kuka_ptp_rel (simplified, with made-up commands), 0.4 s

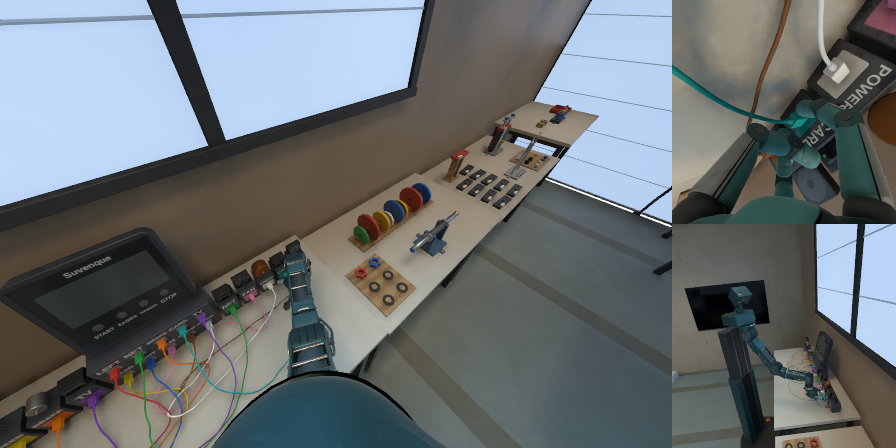R joints -7 29 59 -1 -87 -27, 612 104 36, 54 35 -77, 63 44 64, 38, tips 0 30 107, 23 13 152, -22 13 152. Torso joints 831. Base. Head -8 45. Camera 111 -12 848, 70 -10 -71, -14 -99 0

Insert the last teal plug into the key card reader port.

PTP_REL {A1 3.55, A2 -9.48, A3 26.85, A4 -0.03, A5 -17.36, A6 -3.82}
GRIP(37.3)
